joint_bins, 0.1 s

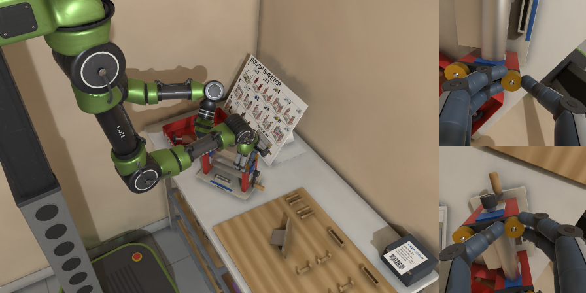R joints -2 3 89 12 -55 160, 545 -184 150, -2 0 -100, -95 -31 2, 17, tips 0 -18 144, 12 15 146, -12 17 146. L joints -25 18 69 33 -110 59, 469 -24 150, 1 0 -100, -88 -47 -1, 17, tips 0 18 144, 12 -15 145, -12 -17 146. Torso joints 830. Base. Camera -94 -996 1223, 39 61 -69, 84 -55 0

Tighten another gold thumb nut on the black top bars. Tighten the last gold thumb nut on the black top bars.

133 130 126 154 119 86 40 128 127 128 128 129 128 128 129 128 130 123 136 137 142 154 41 128 129 128 128 127 128 128 127 128 128 128 128 128
